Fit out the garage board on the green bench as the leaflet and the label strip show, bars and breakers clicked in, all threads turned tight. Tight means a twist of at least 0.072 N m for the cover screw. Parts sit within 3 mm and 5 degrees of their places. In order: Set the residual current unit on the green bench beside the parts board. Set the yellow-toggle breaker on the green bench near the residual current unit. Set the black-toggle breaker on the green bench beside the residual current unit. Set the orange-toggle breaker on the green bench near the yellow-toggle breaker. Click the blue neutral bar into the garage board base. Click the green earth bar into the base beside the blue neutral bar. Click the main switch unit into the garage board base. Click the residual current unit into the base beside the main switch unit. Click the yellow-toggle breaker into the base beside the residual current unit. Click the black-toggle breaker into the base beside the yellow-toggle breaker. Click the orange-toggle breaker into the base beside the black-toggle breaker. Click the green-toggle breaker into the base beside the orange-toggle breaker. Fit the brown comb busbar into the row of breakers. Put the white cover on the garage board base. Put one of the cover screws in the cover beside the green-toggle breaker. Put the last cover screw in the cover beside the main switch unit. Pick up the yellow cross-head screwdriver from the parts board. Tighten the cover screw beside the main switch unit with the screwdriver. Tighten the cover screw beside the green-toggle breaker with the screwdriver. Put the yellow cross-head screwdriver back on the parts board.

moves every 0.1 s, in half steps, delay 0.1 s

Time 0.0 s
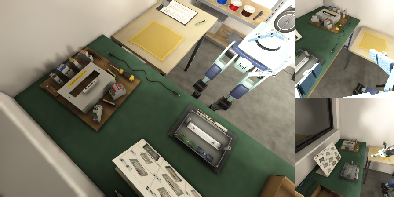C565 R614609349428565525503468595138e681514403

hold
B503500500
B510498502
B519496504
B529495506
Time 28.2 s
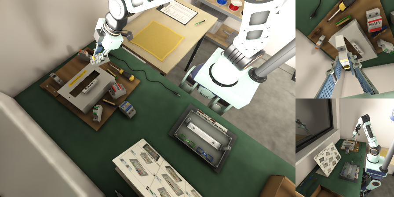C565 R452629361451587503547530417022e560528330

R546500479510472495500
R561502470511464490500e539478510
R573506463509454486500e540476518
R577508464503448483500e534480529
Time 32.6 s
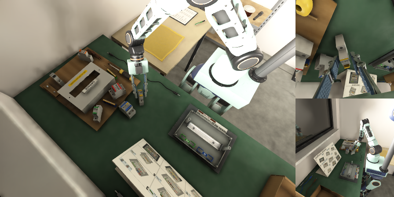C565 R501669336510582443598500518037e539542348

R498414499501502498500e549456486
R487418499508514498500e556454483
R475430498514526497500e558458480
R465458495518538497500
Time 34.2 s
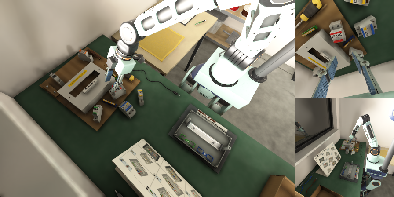C565 R461640333457590490546512412050e561530322

R380498510485548512500
R395500512485538509500
R415500515486530508500
R439500514490520505500
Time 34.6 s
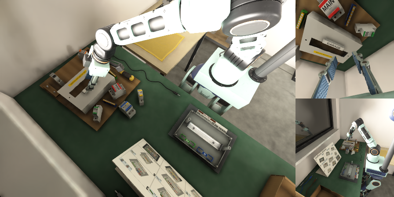C565 R438640335449586495515504401050e548542316

R461500509492512505500
R473500505495508504500
R473500509496508502500
R458504514495514504500e473532495
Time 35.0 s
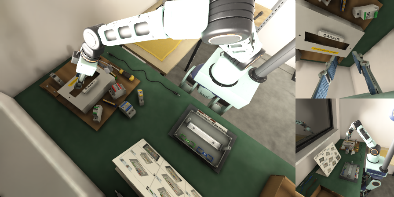C565 R429640336447585496506499400050e543547317

R437506522495522508500
R413514533499530513500
R399520547504536519500
R399526555509538527500
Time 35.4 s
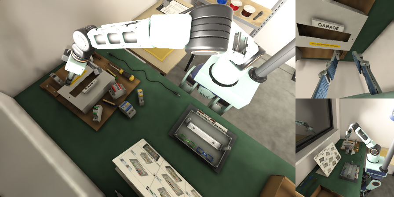C565 R414642342441581505488497401050e534561314

R407530557513536532500
R431542546513528527500
R452554531511518521500
R475554517506510513500
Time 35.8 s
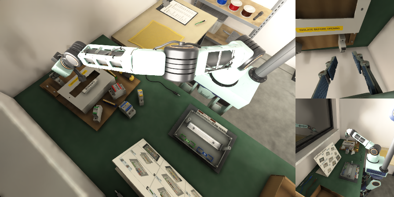C565 R397650352431568525465500406050e526583311

R490548508e492546495
R498528503
hold
hold
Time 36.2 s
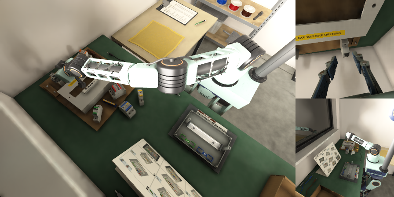C565 R394659354429564529463500407050e525589310

hold
R485514505
R469528509
R461538513502500501500
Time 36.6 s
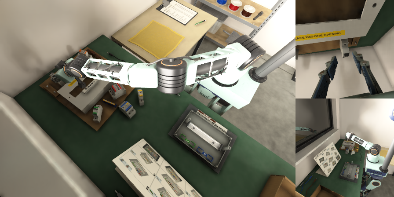C565 R393659354429564528463500407050e524590311

R461536513
R468528513
R476520511
R486510503
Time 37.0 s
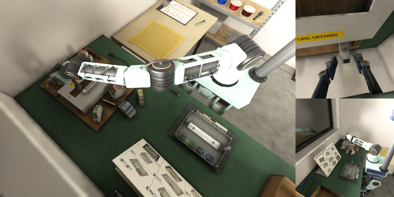C565 R385667357429564529462501407050e519605323

R496504500
hold
hold
hold
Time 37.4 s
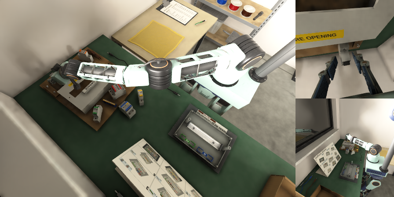C565 R384668358429564529463500407050e518605323

R500500500500500500460
R500500500500500500460
R500500500500500500460
R500500500500500500462
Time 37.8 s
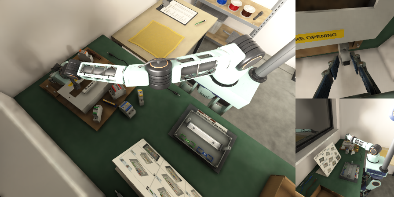C565 R383668358429564529463500407025e518605323

hold
hold
hold
hold
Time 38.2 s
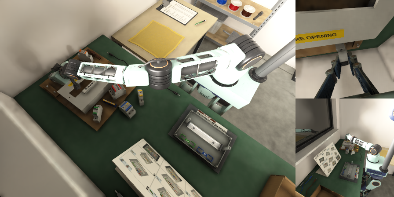C565 R384668358429564529463500407022e518605323

hold
hold
R500476500
R500450500
R501424498
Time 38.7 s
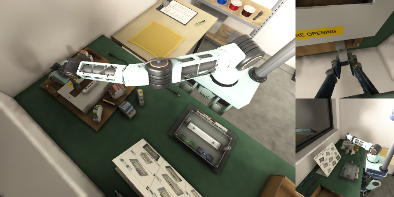C565 R383663358429564529463500407021e518602323

R503410499
R504406498498500499500
R506408494497500498500e509452496
R525420483490498494500
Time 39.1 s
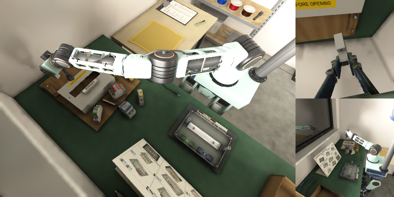C565 R384644357429565528463499407021e520590322

R549432467479496489500
R577444449468494482500
R593460436464492478500
R601474429466492479500e553406479
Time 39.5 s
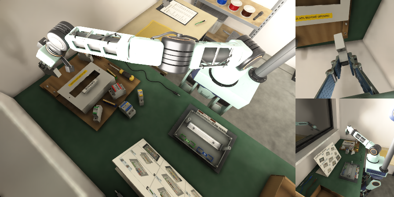C565 R399631347436576510466484407021e528569318

R604482429473494483500e559418471
R605488427481496485500e566426463
R606494430487498487500e571434462
R605498431490500489500e576442463
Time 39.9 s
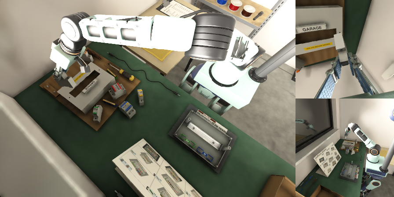C565 R419628334443582496468473409021e539555312

R597500436494500491500e574450466
R582502448495500492500e562462473
R563504460
R539504475
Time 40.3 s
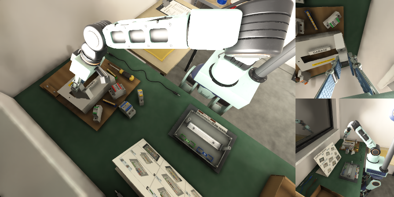C565 R440629320447585492466471411021e557542304

R524502484499500497500
R527502484
R540502473501500498500
R563506460508504503500
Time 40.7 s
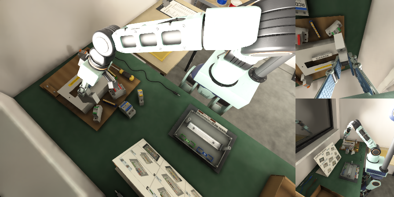C565 R447629316448585492466471410021e563539303

R578514448515508507500
R585522445529510514500
R581528450539512520500
R572528453542514524500
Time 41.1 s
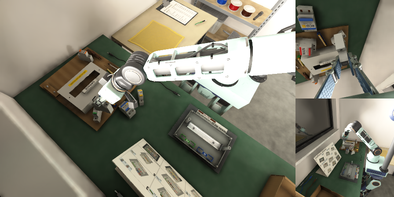C565 R464634305440579511462484409022e586544285

R564530458540514523500e626642379
R548544469530510519500e593628417
R530560483520506513500e552604448
R513570494510502506500
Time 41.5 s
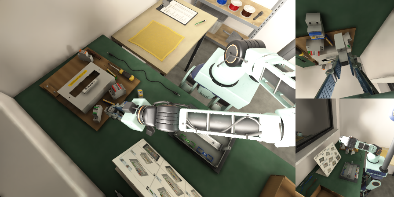C565 R474641298432566531457498410021e604565269

R504574498
R501578498
R500574500
R500564500
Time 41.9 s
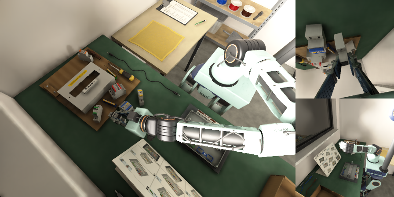C565 R475658297431564533456500410021e604578264

R501550498
R502530501
hold
hold
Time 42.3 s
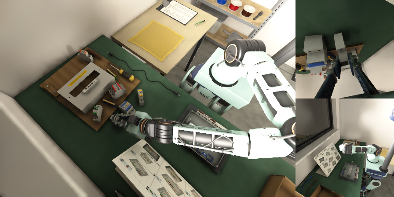C565 R475667297431564533457500410021e602583262

hold
R499512497
R499522494500502500500
R498524496
